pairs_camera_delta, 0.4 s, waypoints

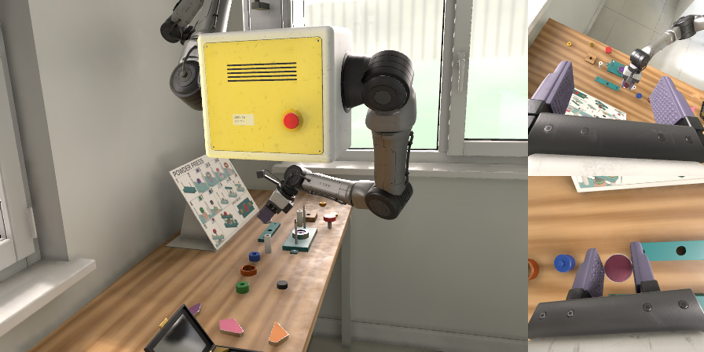R 2 129 1566, -63 71 32, 19 -25 95, 34. L -142 -389 1561, 84 51 15, 2 25 -97, 94. Base. Camera 620, -4 -97 -25

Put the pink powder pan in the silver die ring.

R: position x=+91 y=-17 z=+19 rotation rx=+0.5 ry=+13.3 rz=+3.8 grip=-6 | L: position x=+0 y=+0 z=+0 | base forward=+0 left=+0 turn_left=+0.0
